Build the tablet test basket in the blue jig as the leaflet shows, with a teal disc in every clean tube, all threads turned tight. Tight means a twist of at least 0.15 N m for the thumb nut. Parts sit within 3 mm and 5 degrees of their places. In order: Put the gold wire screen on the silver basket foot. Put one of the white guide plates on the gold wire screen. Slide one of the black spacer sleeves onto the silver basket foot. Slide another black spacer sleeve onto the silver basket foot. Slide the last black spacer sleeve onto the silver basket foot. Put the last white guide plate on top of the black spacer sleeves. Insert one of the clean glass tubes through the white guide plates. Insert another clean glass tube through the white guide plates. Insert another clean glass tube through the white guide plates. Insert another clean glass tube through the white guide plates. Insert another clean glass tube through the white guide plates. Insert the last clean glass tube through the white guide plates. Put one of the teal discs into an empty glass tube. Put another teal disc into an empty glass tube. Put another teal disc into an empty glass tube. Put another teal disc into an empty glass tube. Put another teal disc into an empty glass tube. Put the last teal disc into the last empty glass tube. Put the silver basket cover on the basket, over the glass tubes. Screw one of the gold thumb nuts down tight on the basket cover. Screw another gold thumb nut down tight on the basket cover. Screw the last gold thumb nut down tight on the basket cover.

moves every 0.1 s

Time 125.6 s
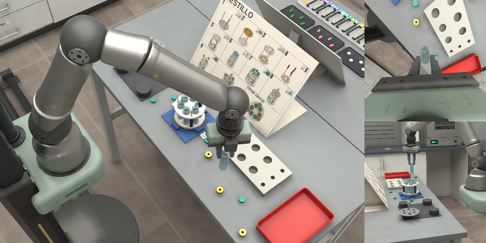C555 R530755407500600500599500513025e449655413

R486478548
R486478548500499500500
R486478548
R486477548
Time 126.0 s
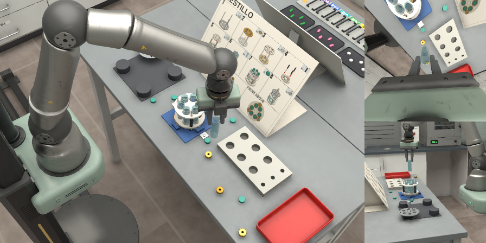C555 R524745428501600499599499513025e440652419

R487477548
R487477548
R486481548
R487495545
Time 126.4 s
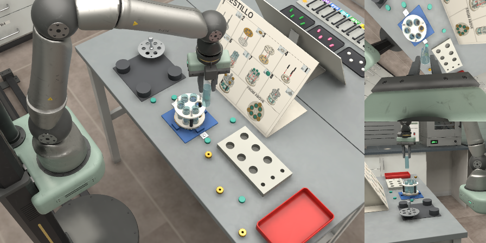C555 R517735450501600499599499513025e435650424

R488512541
R493531527501499501500
R497541513
R499537503
